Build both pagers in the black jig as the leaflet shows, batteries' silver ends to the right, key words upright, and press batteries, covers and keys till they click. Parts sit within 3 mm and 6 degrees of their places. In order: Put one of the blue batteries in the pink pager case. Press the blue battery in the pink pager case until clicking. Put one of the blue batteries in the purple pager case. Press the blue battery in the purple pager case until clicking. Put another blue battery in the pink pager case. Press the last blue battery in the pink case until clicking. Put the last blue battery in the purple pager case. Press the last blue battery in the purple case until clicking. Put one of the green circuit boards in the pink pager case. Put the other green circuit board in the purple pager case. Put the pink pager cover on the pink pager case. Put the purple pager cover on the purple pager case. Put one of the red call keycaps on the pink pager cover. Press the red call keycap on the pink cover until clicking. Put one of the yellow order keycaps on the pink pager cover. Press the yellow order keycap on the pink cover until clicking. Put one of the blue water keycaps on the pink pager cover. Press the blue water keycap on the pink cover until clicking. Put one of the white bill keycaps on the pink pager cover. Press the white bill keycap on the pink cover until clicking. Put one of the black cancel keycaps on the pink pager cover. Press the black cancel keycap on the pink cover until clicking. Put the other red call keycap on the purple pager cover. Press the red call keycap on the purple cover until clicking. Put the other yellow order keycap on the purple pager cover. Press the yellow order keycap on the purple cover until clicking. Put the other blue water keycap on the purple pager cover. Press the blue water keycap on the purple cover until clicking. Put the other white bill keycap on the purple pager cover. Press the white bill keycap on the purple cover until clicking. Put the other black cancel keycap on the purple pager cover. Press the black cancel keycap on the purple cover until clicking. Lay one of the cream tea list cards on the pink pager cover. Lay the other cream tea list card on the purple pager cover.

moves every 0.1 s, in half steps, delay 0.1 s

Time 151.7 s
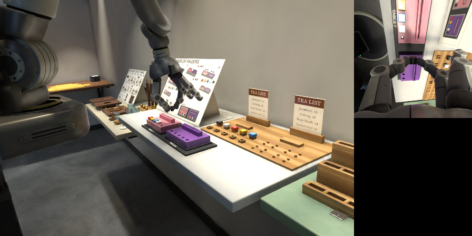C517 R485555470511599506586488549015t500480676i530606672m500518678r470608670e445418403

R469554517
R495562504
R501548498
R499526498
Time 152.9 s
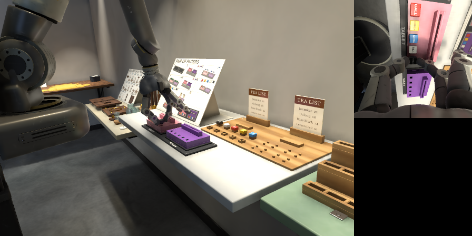C517 R476569475510599506586488549015t500480676i530606672m500518678r470608670e451422413

R500504500497502503500e516508498
R500510500e515508502
R500510500e510506506
R500508500e504504505
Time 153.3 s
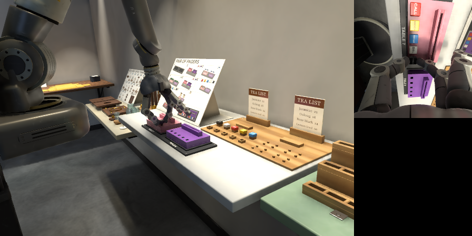C517 R476570475508600504587491548015t500480676i530606672m500518678r470608670e454424413

R500506500e501504504
Re501502502
hold
hold
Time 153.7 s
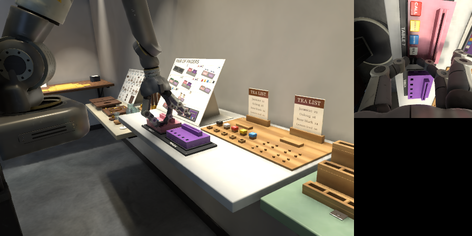C517 R476571475508600504587491548015t500480676i530606672m500518678r470608670e454424414

hold
Rt500503499i500501499m500495499
Rt500499500i500501500m500499500
Rt500498500m500501500
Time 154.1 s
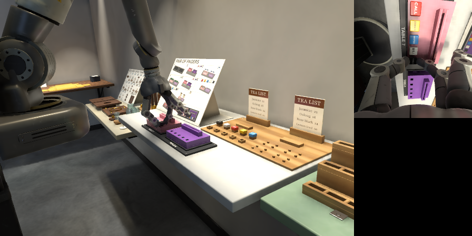C517 R476571475508600504587491548016t500480676i530606672m500519678r470608670e454424414

Rt500497500i500501499m500503500
Rt500496500m500504500
Rt500496500i500506497m500505500r500505497
Ri500512491m500503500r500507495
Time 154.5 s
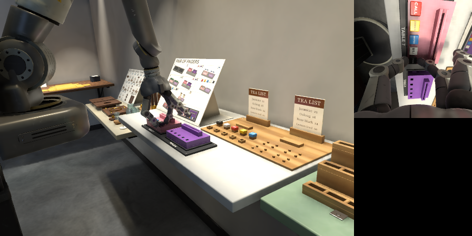C517 R476571475508600504587491548021t500477676i530605672m500521678r470608670e454424414

Ri500512491
Ri500511491r500511491
Ri500511491r500509492
R500488500i500507494r500509492
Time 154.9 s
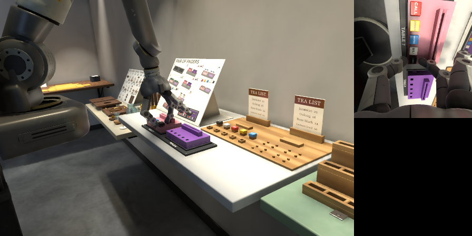C517 R476571475508600504587491548027t500474676i530613666m500524678r470615665e454424414

R500466500i500505496r500509492
R512462505504500493500i500505496r500507494
R529482515510500483500i500505496r500506495
R530506518510498483500i500505496r500505496
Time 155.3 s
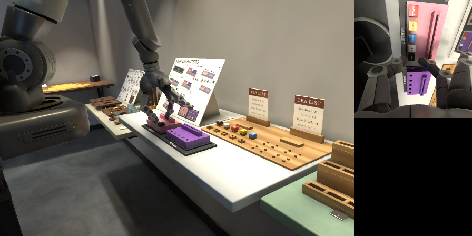C517 R477566476511599506587488548027t500474676i530619662m500524678r470621661e450422412

R514524513i500504496
R503532503501500498500i500503497r500502498
R502538499t500497501i500503497
R505538503t500495502i500504496
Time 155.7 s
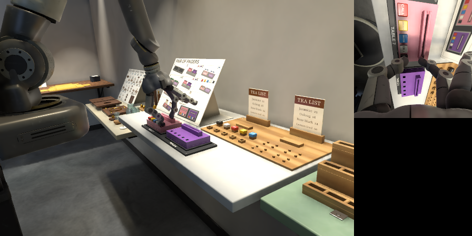C517 R481568478518598510586480548023t500477674i530622660m500524678r470624658e449422415

R507536502t500493504
Rt500491505
Rt500490506i500503497
Rt500489506
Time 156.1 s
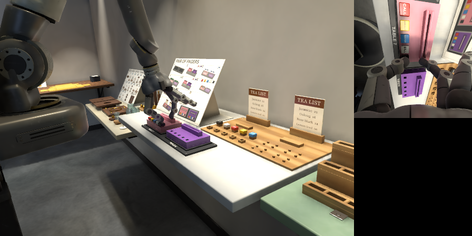C517 R480568478518598510585480548023t500479672i530622660m500526678r470623659e449422415

R507520504t500493504i500502498m500497500r500501499
R507496504t500491505i500505496m500500501r500503497
R509464502t500489505
R505434496t500491503
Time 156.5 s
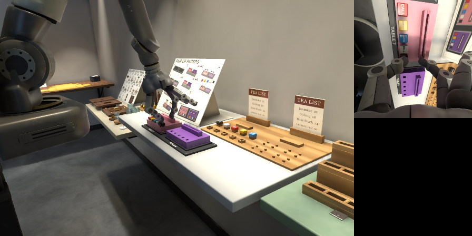C517 R481567478517598510586480547027t500474676i530622659m500525678r470622659e449422414

R514430477500500500500t500498500i500501499m500501500
R536458452499500502500t500502499
R563484445497500505500e513498459
R584496453497500505500e542514465
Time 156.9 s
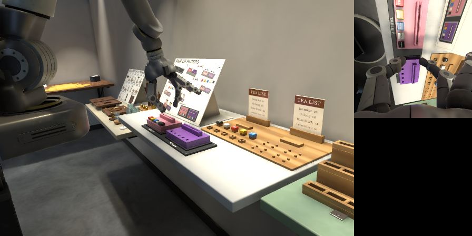C517 R487555471517598509586481548032t500470677i530625657m500526678r470622659e441417406

R596500466499500504500
R601502473499500504500
R600502478497500503500
R599504482
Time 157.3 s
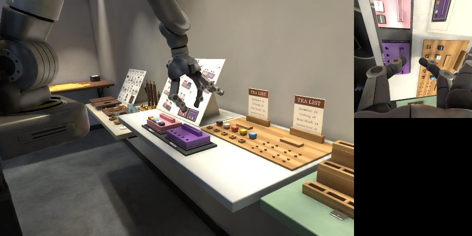C517 R508555464513599508586484548031t500471676i530625657m500526678r470622659e452421399

R600510486498500501500
R600514492499500502500
R595522498
R591532505e564556507
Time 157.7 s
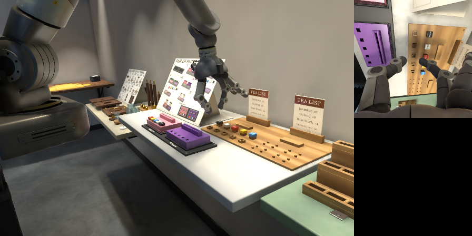C517 R530557462511599507587487549031t500471676i530625657m500526678r470622659e466430398

R573540508500500500500e559556510
R554550507e548550513
R532554503499500498500e535540513
R511554501e524530510
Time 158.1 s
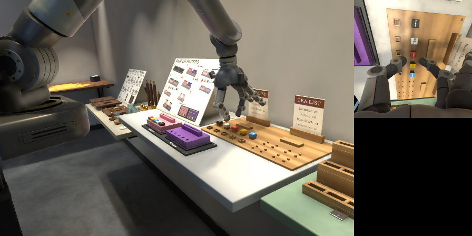C517 R544567463509599506587489549031t500472676i530625657m500526678r470622659e479442400

R501546502e517520508
R498538501
R500524500
R498512501
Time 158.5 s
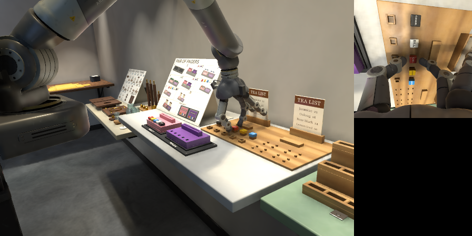C517 R545576463510599506587488549031t500472676i530625657m500526678r470622659e483448402

hold
hold
hold
Rt500506500m500494500r500502498
hold
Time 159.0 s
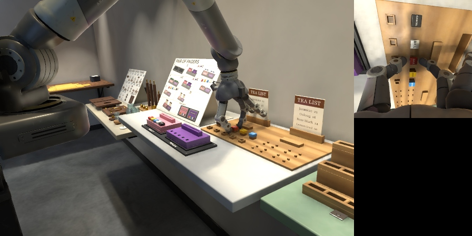C517 R545577463511599506587488549031t500472676i530625657m500526678r470622659e484448402

Rt500506500
Rt500506500m500494500r500503497
Rt500506500m500494500
Rt500506500m500499500
